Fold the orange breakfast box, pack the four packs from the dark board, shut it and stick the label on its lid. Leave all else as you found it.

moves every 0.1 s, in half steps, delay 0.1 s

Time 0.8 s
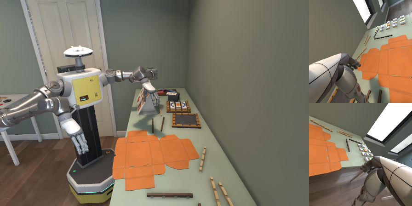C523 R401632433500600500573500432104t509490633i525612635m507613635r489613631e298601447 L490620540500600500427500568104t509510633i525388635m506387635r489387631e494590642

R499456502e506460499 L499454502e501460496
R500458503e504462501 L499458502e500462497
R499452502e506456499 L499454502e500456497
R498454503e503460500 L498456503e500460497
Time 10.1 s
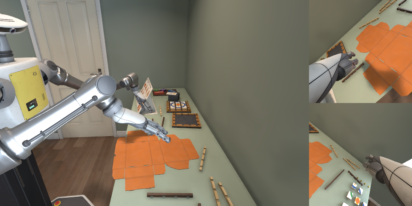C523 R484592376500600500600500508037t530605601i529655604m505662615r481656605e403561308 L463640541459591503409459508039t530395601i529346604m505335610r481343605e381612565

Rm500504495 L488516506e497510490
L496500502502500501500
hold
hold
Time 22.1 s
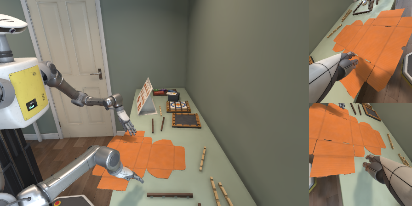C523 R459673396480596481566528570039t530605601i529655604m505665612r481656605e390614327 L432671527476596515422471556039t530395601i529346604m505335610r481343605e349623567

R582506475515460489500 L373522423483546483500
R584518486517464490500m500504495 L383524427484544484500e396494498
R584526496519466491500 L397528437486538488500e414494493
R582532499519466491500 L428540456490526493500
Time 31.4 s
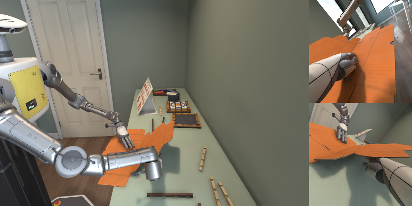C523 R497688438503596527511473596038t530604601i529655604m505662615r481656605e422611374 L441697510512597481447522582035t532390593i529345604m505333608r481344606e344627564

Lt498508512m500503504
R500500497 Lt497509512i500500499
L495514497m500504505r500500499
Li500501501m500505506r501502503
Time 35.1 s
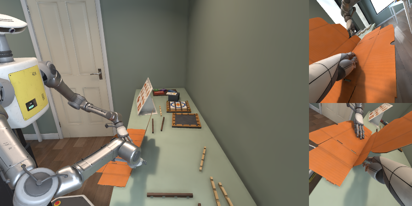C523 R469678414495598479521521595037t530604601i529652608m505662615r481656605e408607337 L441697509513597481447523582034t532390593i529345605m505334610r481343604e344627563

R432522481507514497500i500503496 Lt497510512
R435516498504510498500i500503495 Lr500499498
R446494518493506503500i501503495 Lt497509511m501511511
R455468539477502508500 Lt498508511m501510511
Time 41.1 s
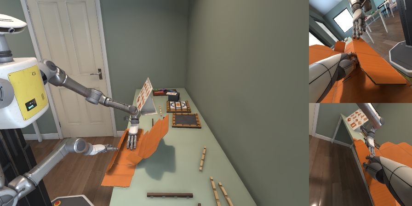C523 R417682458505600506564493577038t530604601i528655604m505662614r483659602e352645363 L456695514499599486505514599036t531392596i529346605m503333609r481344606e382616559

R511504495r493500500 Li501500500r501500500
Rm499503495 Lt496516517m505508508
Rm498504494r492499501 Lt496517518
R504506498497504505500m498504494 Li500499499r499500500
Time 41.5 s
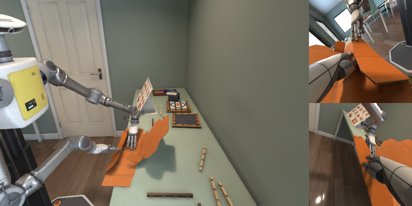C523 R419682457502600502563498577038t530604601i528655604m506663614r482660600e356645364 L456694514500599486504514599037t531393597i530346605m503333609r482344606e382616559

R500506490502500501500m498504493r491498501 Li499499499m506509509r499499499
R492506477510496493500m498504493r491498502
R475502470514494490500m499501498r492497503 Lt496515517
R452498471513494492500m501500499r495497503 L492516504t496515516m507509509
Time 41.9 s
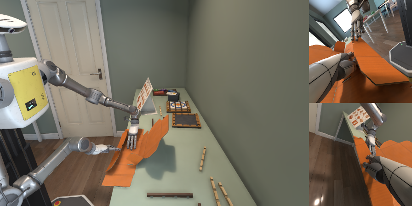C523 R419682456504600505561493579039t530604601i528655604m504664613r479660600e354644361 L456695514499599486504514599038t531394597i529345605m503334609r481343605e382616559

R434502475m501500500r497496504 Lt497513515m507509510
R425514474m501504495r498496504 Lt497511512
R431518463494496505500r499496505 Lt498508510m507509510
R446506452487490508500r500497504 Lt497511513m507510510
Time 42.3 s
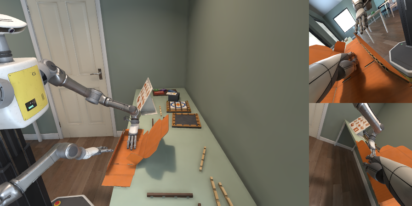C523 R407682451509599511558486580038t530604601i528655604m505662615r474657603e341642353 L456695514499599486504514599038t531394597i529345605m503333609r481343605e382616559

R460494432478482514500r501498503 Lt498507509m507510510
R465484414469476520500r506500501 Lt497509512
R477476405465472522500r506502499 Lt498505508m508511511
R491470403461472521500r505502498 Lt498507509
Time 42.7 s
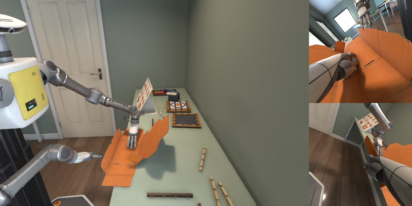C523 R397681435499600495547505588038t530604601i528655604m505663614r478655607e348635337 L456695514499599486504514599037t531393596i529345604m504333608r481343605e382616559

R502472414463474518500 Lt499505506
R506476433471480514500 Lt499505506m507512512
R503484458481488509500r500499500
Rr500503496 Lt499503505m507513513
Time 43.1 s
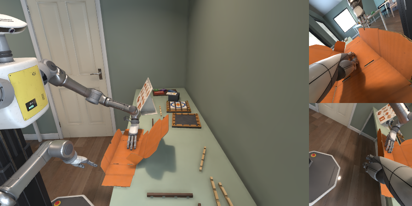C523 R396676420492596474532527591038t530604601i528655604m505663614r481654609e360629330 L456695514499599486504514599037t531392596i529345604m505333608r481343605e382616559

R499498494 Lt499504506
Lt499503504m507514513
Lt499502503
Lm507514514
R499500502
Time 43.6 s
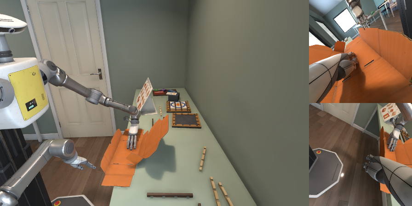C523 R397675417490595471530531590038t530604601i528655604m505663614r482653610e362628329 L456695514500599486505514599037t532392595i529345604m505333608r481343605e382616559

R500502503 Lt499502503m506515515
hold
Lm506516515r499501501
Lt499502503
Li500501501m505516516
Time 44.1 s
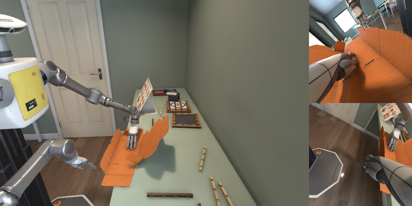C523 R397676417490595471530531590038t530604601i528655604m505663614r482653610e363628329 L456695514500599486505514599036t532392595i529345604m506333608r481344605e382616559

R503502500499498502500 Lm505516516
R523512499496492502500 Lm505517516
R546518498494488501500
R562514495494490501500 Lm504517516
R567502496 Lm504517516
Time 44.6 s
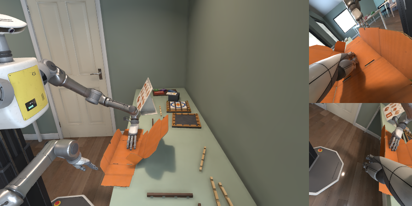C523 R401678417491594468525533591038t530604601i528655604m505663614r482653610e368627330 L456695514500599486505514599036t532392596i529345605m506333609r481344605e382616559

R567492506
R564486516 Lm503518516
R564484528r499504495
R561484536500498500500r498504494 Lm502518516
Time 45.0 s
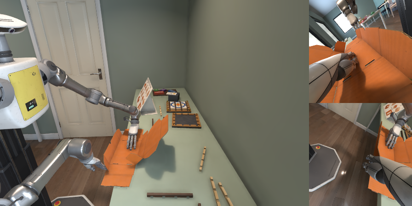C523 R415677418491594466523535591038t530604601i528655604m505663614r482653610e379625333 L456695514500599486505514599036t532392596i529345605m506334609r480344605e382616559

R559482534501496498500r498505493
R558482532501494498500r497505493 Lm502518517r501500500
R556490535501494498500r498504493
R551500539500494500500m499505494r500499500 Lm501518517
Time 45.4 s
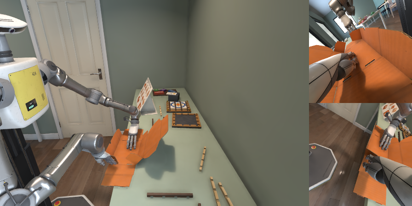C523 R429674425492594466520535592038t530604601i528655604m506661616r481655608e393623342 L456695514500599486505514599036t532392596i529345605m506334609r481344606e382616559

R539508545500494500500i500499501m499505493r501499500
R525512547501494498500i500501499m499500499r501499500
R504514547501494498500r500505494
R486512541501494498500 Lm501519517
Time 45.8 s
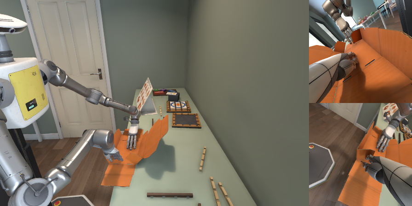C523 R436676433493594466516535592037t530604601i528653606m505663614r481651612e399623349 L456695514500599485505515599036t532392596i529345605m506334609r481344605e382616559

R473512535i501502499m500505494
R472512526i501501500 Lm500519518
R476508517i501501499r500499500
R487498511i501498502
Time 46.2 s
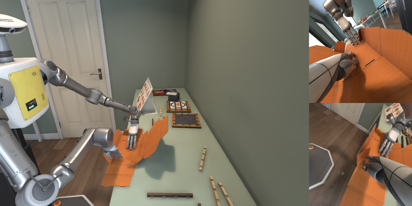C523 R432678441495594466514535593038t530604601i528655605m504662615r481654609e398627355 L456695514500599485505515599036t532392596i529345605m505334609r481344606e382616559

R510472503i501501499r500503495
R528446498i502502497 Lm500519517
R533422494503502500500i502503495
R528410495504504501500
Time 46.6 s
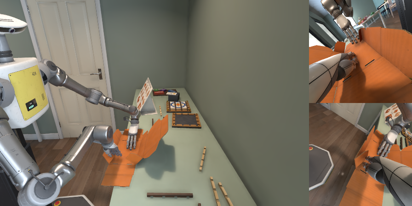C523 R434671442495594466514534593037t530604601i529654607m504662615r482653610e403623355 L456695514500599485505515599036t531392596i529346605m505334610r481344606e382616559

R517418497504504501500i500500499 Lm500519517
R511436498503504500500i499503496
R506466499 Lm500519517
Ri500504495
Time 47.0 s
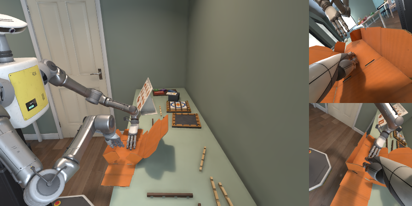C523 R438657441494595469517532593036t530604601i529652609m504662615r482653610e406620354 L456695514500599485506515599036t531392596i529346605m505334610r481344606e382616559

hold
R498500499
Lm500520517
hold
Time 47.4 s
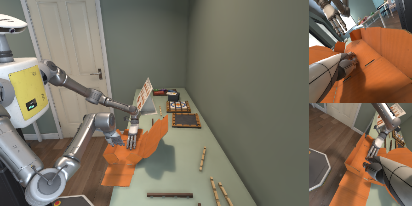C523 R438656441494595469517532593037t530604601i529653607m504662615r482653610e407619355 L456695514500599485506515599036t531392596i529346605m505334610r481344606e382616559

hold
R490504473504506498500
R479508443507512497500 Lm500520518
R464512409510520497500
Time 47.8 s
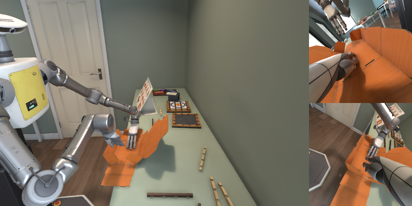C523 R437657438494595470520530593037t530604601i529653607m504662615r482653610e406620353 L456695514500599485506515599035t532392596i529346605m505334609r481344606e382616559

R455516394512524496500
R447524401512524496500e380510403
R441532421512522496500
R424548451511518495500
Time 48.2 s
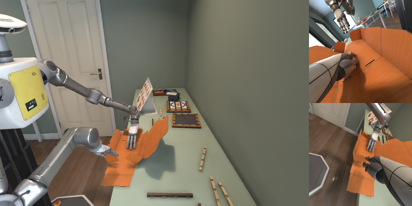C523 R426661418493598482537520591037t530604601i529653607m504662615r482653610e379622329 L456695514500599485506515599036t531392597i529346605m504335610r481344606e382616559

R407562476511516495500
R396572490512514494500 Lm501519518
R394574494512516494500
R409574494512514494500
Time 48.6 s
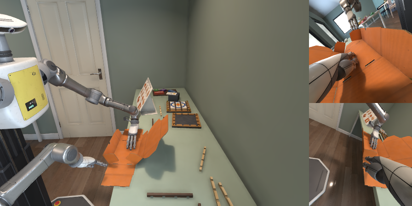C523 R406675414495599491548510587037t530604601i529653607m504662615r482653609e349626325 L456695514500599485506515599036t531392596i529346605m505334610r481344606e382616559

R429576496513514492500 Lm501518517
R457592502514516490500 Lm501520517
R478606504515516489500
R494602505515516489500 Lm501519517
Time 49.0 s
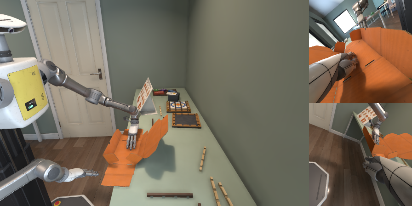C523 R396693415501600501558499582037t530604601i529653607m504662615r482653609e326628329 L456695514500599485506515599036t531392597i529346605m504335610r481344606e382616559

R503588507513514489500
R529556508507510493500
R555528509505504496500
R580508512i500503496 Lm501519517
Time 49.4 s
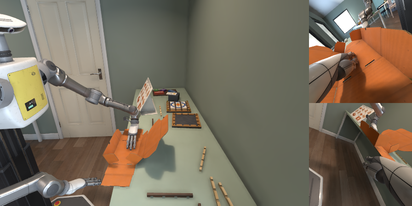C523 R399706416506600507563491577037t530604601i529653607m504662615r482653609e321631336 L456695514500599485506515599036t531392596i529346605m504334610r481344606e382616559

R587498512 Lm501519517
R569482510
R543470506
R519454504
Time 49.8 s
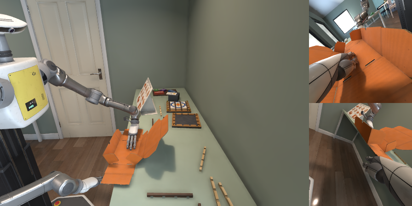C523 R415705418506600508563490577037t530604601i528653607m504662615r482653609e335634337 L456695514500599485506515599036t531392596i529346605m505334610r481344606e382616559

R508442503r499504495
R503434507r499504494 Lt500501501
R502434514r499504494
R502436528m500504495r500499500e507510515
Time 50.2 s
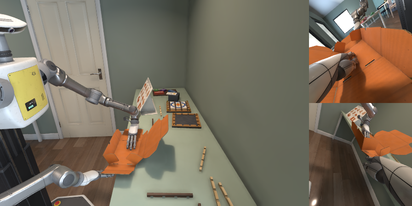C523 R416693420506599508563490577037t530604601i528653607m504662615r481654608e338633334 L456695514500599485506515599036t531392596i529346605m505334610r481344606e382616559

R502436543499500502500i500502497m500504494e514518529
R503432548495502504500i501503495r500499500e531522536
R504428547490500507500i501505493m501500500r499505493
R503426541489500509500i502507491 Lm501519516
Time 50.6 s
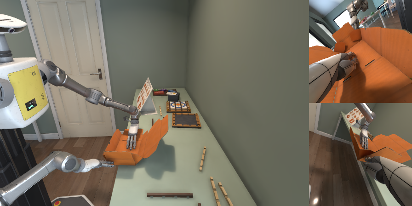C523 R417678428503600504564495577035t530604601i527650611m505662614r481651612e344637341 L456695514500599485506515599036t531392596i529346605m505334610r481344606e382616559

R501424537486498512500i502507490
R501422533486498512500i503506490m500500499r500504495 Lt500500501
R505422531486496512500 Lm500520517
R515428535487486511500i503503493 Lt500501501
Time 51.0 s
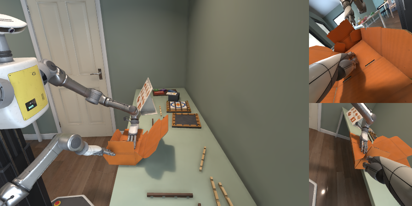C523 R417663434495600494563508577036t530604601i528654604m505659618r481653610e359640349 L456695514500599485506515599035t532391596i529346605m505335610r481344606e382616559

R531434536490474507500i502504493 Lm500521518
R552438527495464504500i502506491m499507491 Lt499502502
R566440515500458500500i501502499 Lt500500501
R565450505503462500500i500499503m500507492 Lt500499500
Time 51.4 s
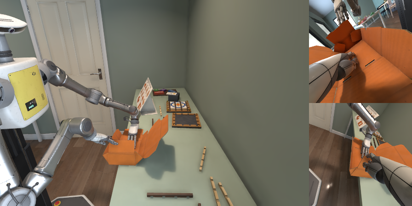C523 R427650439495599488544513589039t530604601i530660596m504660617r481653610e383634353 L456695514500599485506515599035t531392596i529346605m505335610r481344606e382616559

R553462498504472501500i499496507m501506492 Lt500501501
R531478498503484500500i499496506 Lt499503503
R511490498m500500499 Lm500521519
Ri499499502
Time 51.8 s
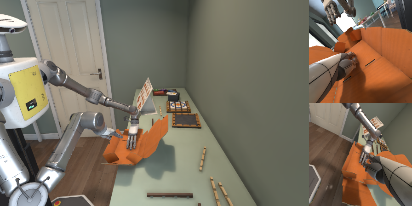C523 R434645439496599489531511594038t530604601i529655604m505663614r481653610e392629351 L456695514500599485506515599035t531392596i529346605m505335610r481344606e382616559

Rm500500499 Lt499503504
Rm500505494 Lt499502503m501520518
Rm500506493
Rm500505494r499505494 Lm501519517
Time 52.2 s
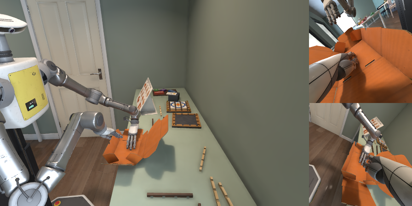C523 R434645439497599489531511594037t530604601i529655605m505661616r481653610e392629351 L456695514500599485506515599036t531392597i529346605m505335610r481344606e382616559

Rt498491509i500495506m500502497r499504495 Lt499502502
Rt491460529i499487514m501488509r501497503
Rt484424535i497471523m501473516r504481515
Rt482403521i497464523m501459517r506472519 Lt500501502
